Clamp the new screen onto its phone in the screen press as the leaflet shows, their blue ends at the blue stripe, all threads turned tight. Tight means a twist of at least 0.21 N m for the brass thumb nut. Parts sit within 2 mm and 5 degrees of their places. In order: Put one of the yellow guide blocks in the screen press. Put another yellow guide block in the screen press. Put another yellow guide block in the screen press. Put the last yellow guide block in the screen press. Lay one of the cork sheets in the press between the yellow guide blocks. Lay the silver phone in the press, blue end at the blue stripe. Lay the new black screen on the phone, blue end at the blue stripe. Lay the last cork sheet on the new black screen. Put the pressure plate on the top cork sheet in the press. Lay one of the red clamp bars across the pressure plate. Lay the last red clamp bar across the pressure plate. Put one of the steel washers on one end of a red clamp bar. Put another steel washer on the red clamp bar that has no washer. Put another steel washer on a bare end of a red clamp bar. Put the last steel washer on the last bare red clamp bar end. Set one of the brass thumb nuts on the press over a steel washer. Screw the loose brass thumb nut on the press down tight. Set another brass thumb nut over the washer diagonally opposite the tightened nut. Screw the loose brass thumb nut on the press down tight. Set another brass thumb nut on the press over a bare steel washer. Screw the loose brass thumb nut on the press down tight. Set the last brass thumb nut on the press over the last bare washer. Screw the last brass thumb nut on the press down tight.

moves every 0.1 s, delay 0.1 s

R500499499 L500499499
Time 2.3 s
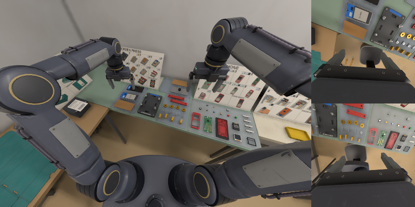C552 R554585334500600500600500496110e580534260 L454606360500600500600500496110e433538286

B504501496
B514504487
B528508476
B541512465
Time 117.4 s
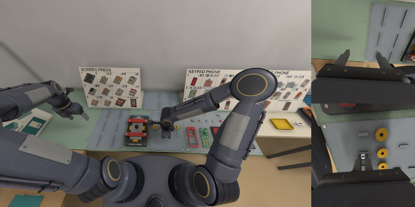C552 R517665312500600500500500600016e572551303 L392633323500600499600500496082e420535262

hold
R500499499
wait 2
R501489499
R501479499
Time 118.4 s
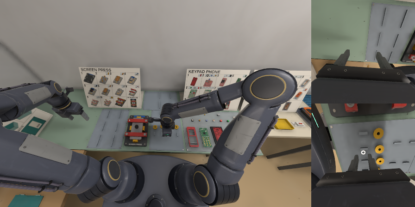C552 R517656312500600500500500600028e575547297 L392633323500600499600500496082e420535262

hold
hold
hold
R500500499501500501494
hold
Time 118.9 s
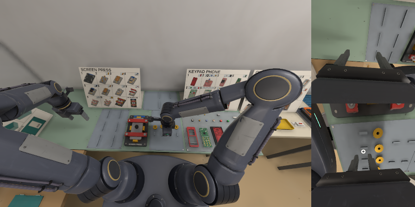C552 R517655312500600500500500600028e575547296 L392633323500600499600500496082e420535262

R501499499500500500500
hold
R500501499
R500508500
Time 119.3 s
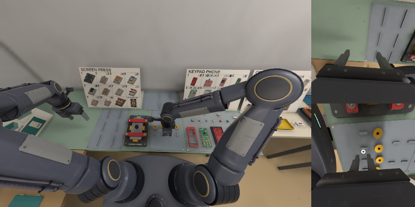C552 R517655312500600500500500600022e575547296 L392633323500600499600500496082e420535262

R500515500
R500519500
R499518499
R500514499
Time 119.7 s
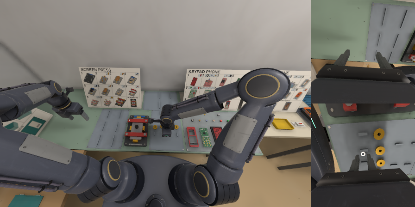C552 R516661312500600500500500600022e573549300 L392633323500600499600500496082e420535262

R501510499
R501505499
hold
hold
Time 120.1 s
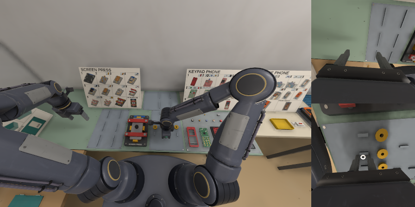C552 R516665312500600500500500600022e571551303 L392633323500600500600500496082e420535262

R501500499501500501488
hold
R501500499500500500500
hold
hold
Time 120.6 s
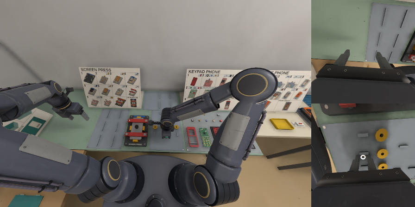C552 R516665312499600500500500600021e571551303 L392633323500600499600500496082e420535262

hold
R501501500
hold
hold
hold
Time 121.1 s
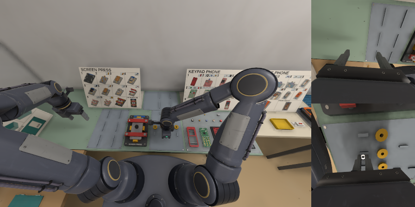C552 R516665312500600500500500600010e571551303 L392633324500600499600500496082e420535262

R501501500500500500512
hold
hold
hold
hold
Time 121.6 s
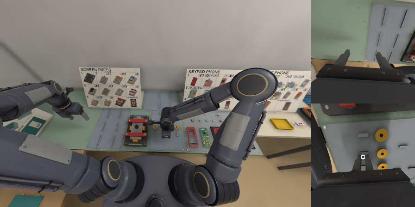C552 R516665312500600500500500600018e571551303 L392633324500600499600500496082e420535262

hold
hold
hold
R500489499
R500479499
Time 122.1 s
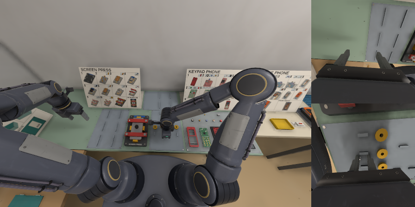C552 R516665312500600500500500600022e571551303 L392633323500600499600500496082e420535262

R501475499
R501479499
R500487499
hold
